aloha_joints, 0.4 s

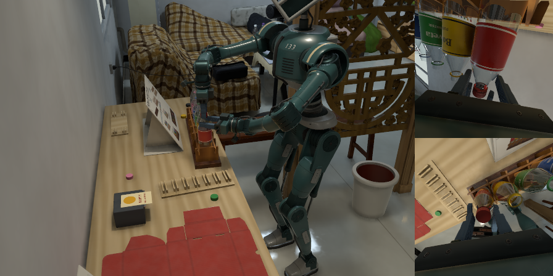R joints 79 14 -77 83 -102 99 91, 484 -18 244, 0 0 -100, -41 -91 0, 42. L joints 71 31 -119 108 -54 -55 -53, 485 -16 206, 76 -65 -1, 65 76 -1, 54. Torso joints 469. Base. Camera 952 1461 971, -27 -83 -48, -94 33 -4
[1.238, 0.541, -2.079, 1.877, -0.939, -0.961, -0.924, 0.50, 1.377, 0.244, -1.341, 1.452, -1.779, 1.724, 1.590, 0.39, 0.469, 0.000, 0.000, 0.000]

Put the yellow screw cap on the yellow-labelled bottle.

[1.238, 0.573, -2.103, 1.920, -0.960, -0.984, -0.926, 0.50, 1.407, 0.247, -1.321, 1.459, -1.753, 1.756, 1.594, 0.48, 0.470, 0.000, 0.000, 0.000]
